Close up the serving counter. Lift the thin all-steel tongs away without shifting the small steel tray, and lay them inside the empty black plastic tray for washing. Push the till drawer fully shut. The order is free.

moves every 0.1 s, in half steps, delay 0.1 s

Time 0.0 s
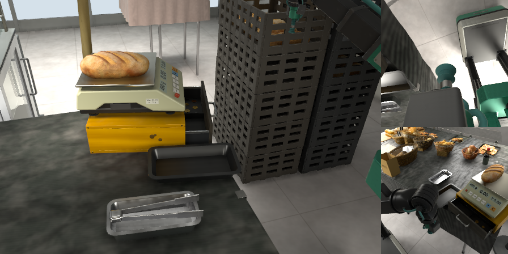C534 R596602566500600500599500516040e610563548

hold
R494508495500500503500
R483520487499502508500
R468538474499504516500
R455554463498506521500
R445564456497506527500
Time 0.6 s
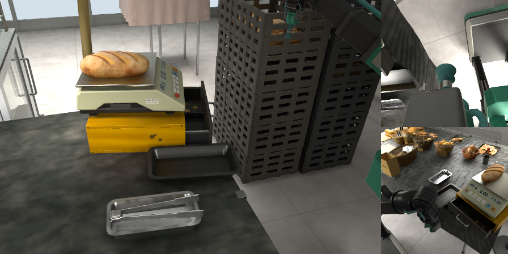C534 R592607563493600500599507514040e610567546

R440572452497506530500
R439574451495506531500
R438574449495506531500
R438574449497508532500
R438574449495508531500
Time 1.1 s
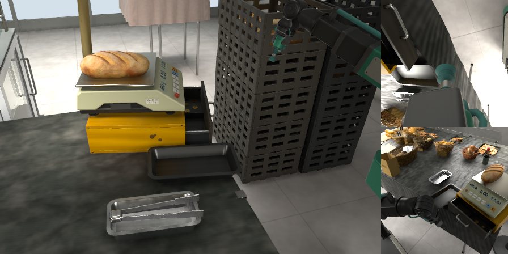C534 R576626550467594497594533508040e608585535

R439572451495506531500
R439572451495506531500
R440572452495506531500
R439574451494506529500
R439574451493506530500
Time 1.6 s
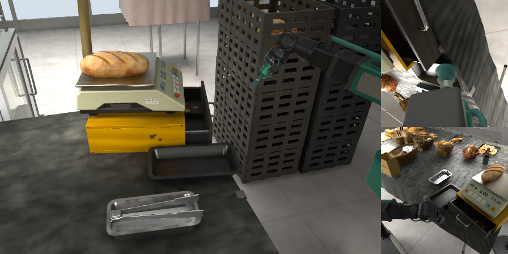C534 R560645538443582497582557501040e606606523

R439572451493504530500
R437572452493504530500
R436570453494504529500
R431564457494504529500
R424558461494504529500
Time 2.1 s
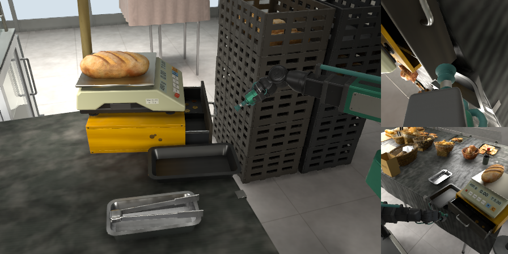C534 R544663525423564495564576494040e601628513

R429544475493504525500
R442530486494502519500
R464514495497502512500
R486504498
hold
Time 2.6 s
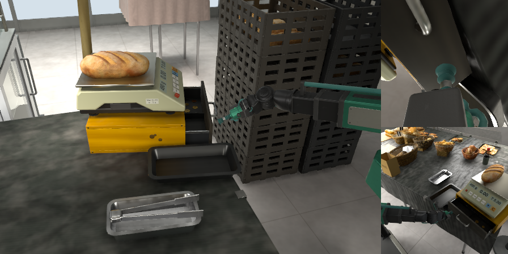C534 R529672521413550495550586489040e592643509

hold
R497500500
R484500499
R472500499
R459500498
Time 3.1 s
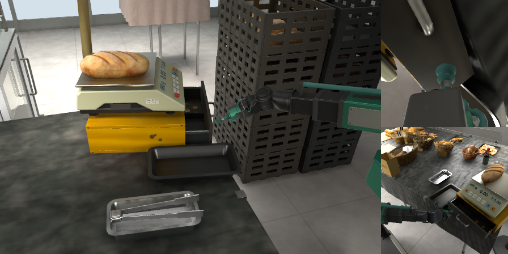C534 R528672520413550495550586489040e591644509

R450500497
R448498496
R445498496
R446500498
R446502498
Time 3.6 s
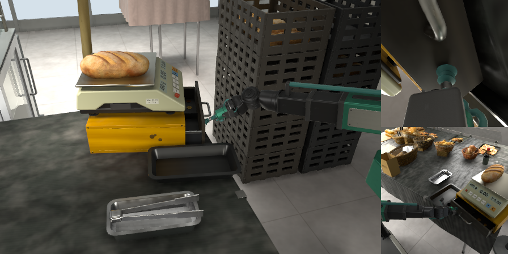C534 R515671519413550495550586489040e579644509

R448502496
R449500495
R455498496
R466500498
R474500499
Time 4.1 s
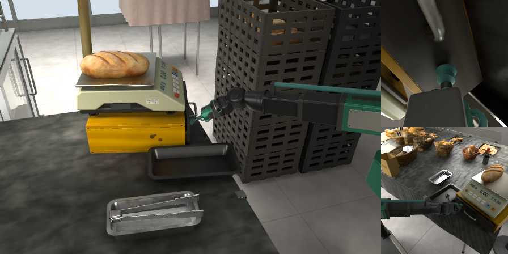C534 R502672518413550495550586489040e567644509

R480500500
R482498499
R482500499
hold
R481502501
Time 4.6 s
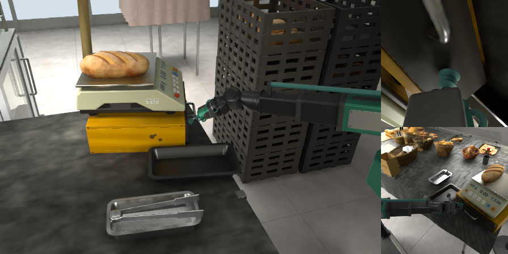C534 R500671518413550495550586489040e563644509

R482502499
hold
R484502499
R502500503499500496500
R526496501500500493500
R554488485499500488500
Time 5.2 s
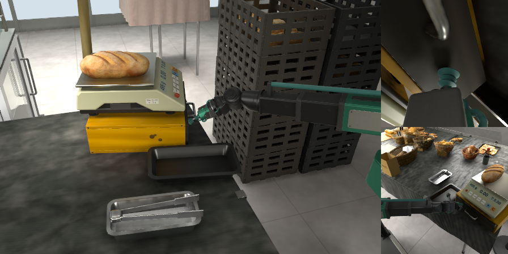C534 R501671518414551494551585488040e564644509

R570478461498502484500
R559470429497502480500
R536466404497504475500
R512466392498504474500
R501468387497504472500
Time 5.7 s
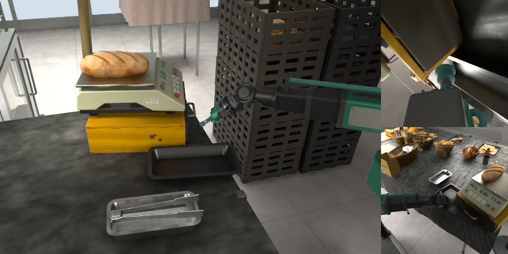C534 R513665502423564495564575486040e573634497

R484474387497504472500
R465480389498504474500
R449488391498504474500
R440492398497504472500
R433496403497506472500
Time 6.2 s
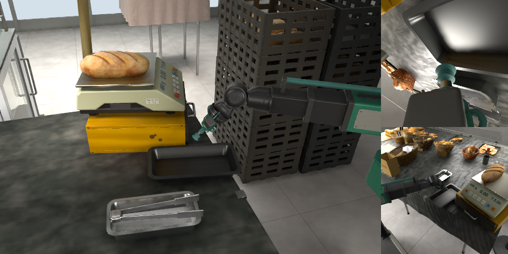C534 R506659474440580497579558482040e561622472

R429496408497506475500
R427498405498506474500
R429498408498504474500
R428498406498504474500
R429498408499504476500
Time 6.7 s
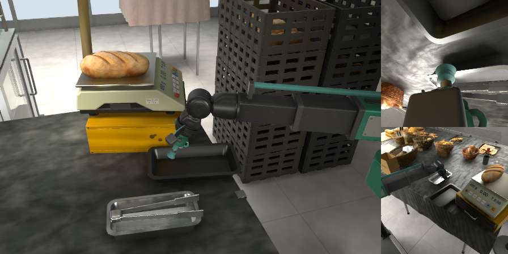C534 R487659449461592498590538477040e534616451

R429498408501506474500
R429498408500506473500
R428496406500506473500
R428498406499506476500
R431498409499506476500
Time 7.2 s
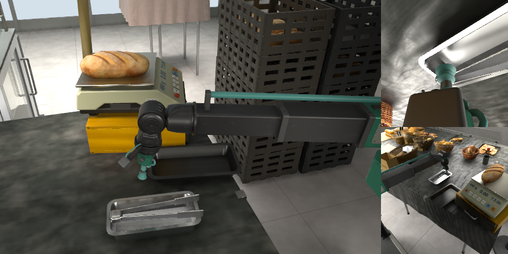C534 R469658425483599500595516472040e505612429

R435498416501506477500
R448498434501504482500
R466498453500502487500
R483500477500500493500
R494500492
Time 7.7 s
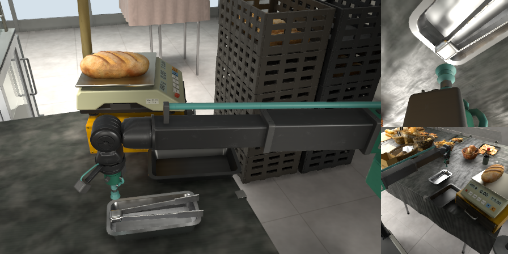C534 R456658408499600501595501469040e482611412

hold
hold
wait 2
R499514498500500500460
R499530496
R497544492
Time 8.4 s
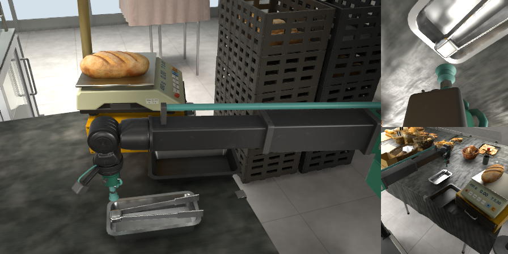C534 R455659408500600500595500469040e480612411

R495546494
R496538495500500497500
R499526498
R502518499
R503516500
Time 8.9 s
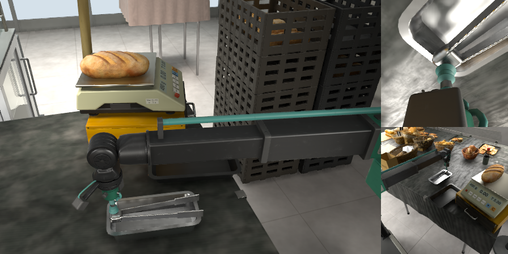C534 R455669406501600501595499469000e479621409

R500510500
hold
hold
hold
R501480502
R503460508498502501500
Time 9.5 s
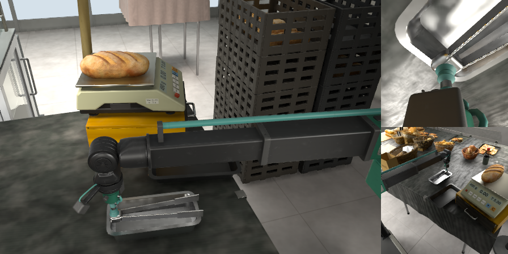C534 R455671406501600501595499469000e479623409

R515450534
R525454564500502500500
R535470591500502500500
R539490600500504500500
R544500607
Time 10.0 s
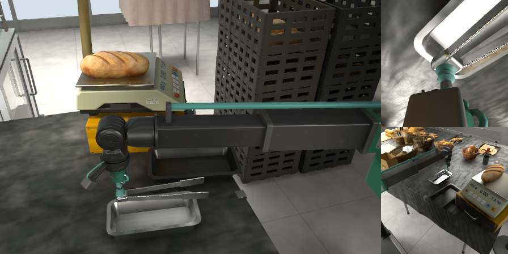C534 R459661417500600500595500468000e484614420

R542502604500502500500
R541502606500502500500
R542502608500504500500
R544502610
R541502606502504499500
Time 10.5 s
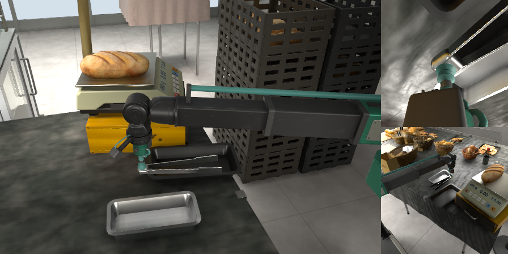C534 R470662445500600500594500465000e495615444

R537512597
R534526587500502500500
R523538558500502500500
R511538524
R502526506
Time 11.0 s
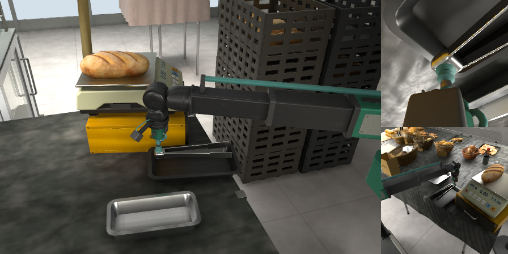C534 R479667468500600500593500463000e504619465

hold
hold
hold
R500514500
R500528500
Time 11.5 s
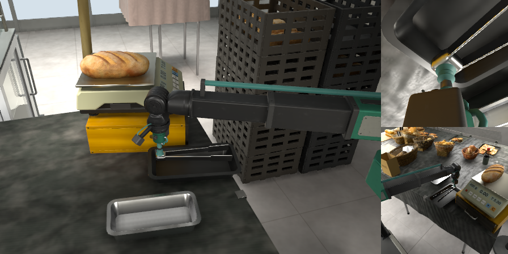C534 R479670469500600500593500462000e504622465

R500538500
R500538500
R501532502
R501524502
R502518499
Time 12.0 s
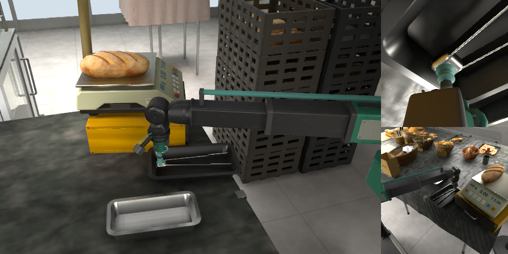C534 R479679469500600500593500462000e504629465

R502514499500500500530
R500508500
hold
hold
hold
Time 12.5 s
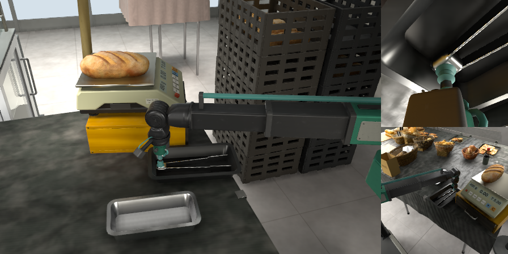C534 R479682469500600500593500462040e504632465

R500500500
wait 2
R500480500
R500456500
R502430499
R502416499
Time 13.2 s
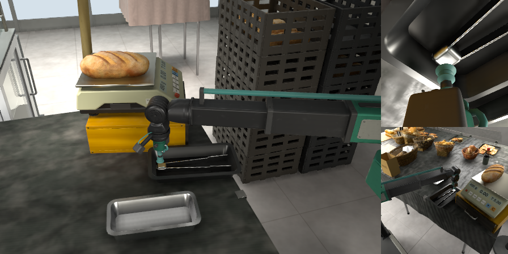C534 R479676469500600500593500462040e504629465

R500422500
R500446500
R500470500
hold
hold
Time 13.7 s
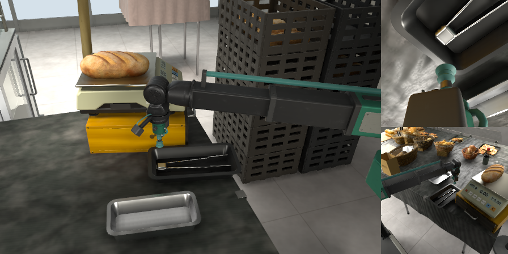C534 R479662469500600500593500462040e504615465

hold
hold
hold
hold
hold
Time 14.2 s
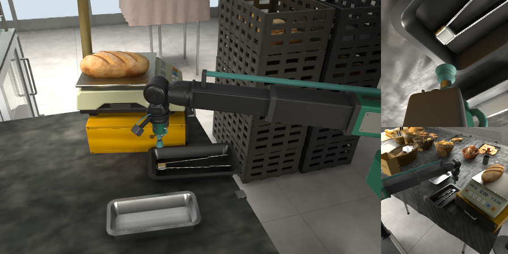C534 R479662469500600500593500462040e504615465

hold
hold
hold
hold
hold
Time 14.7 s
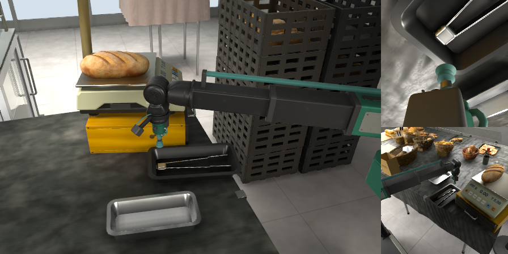C534 R479662469500600500593500462040e504615465

done
